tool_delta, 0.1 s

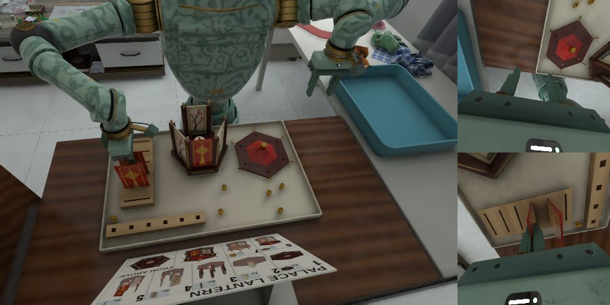R -238 608 408, 1 100 0, 19 0 -98, 2. L 308 471 589, 1 100 0, -99 1 -11, 52. Base. Camera 721, 6 80 59, 100 -7 0

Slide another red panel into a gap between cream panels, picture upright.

R500500489500500500498 L500500500 B500500500
